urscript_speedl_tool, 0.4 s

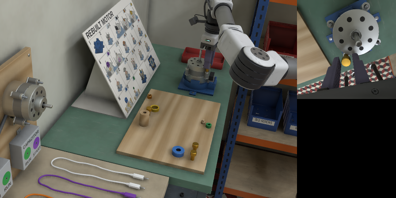R 260 624 1274, 0 100 0, 44 0 90, 24. Camera 737, 4 53 85, 100 -8 0

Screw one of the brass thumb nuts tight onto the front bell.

speedl(in_tool([0.000, -0.002, 0.001, -0.01, 0.00, -2.20]), a=5)
rq_move(200)
